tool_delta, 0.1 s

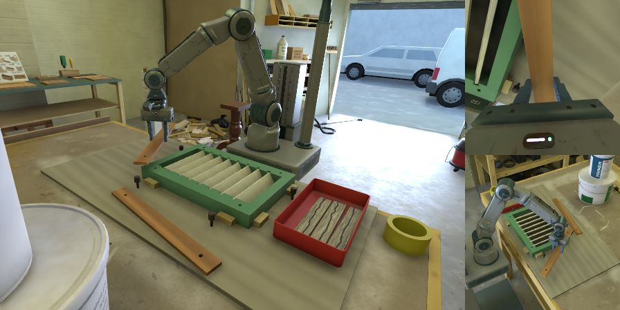R -269 366 980, 0 100 0, -100 0 2, 44. Base. Camera 463, 2 40 92, 100 -4 0

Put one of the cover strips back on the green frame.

R511449500500500482486 B500500500
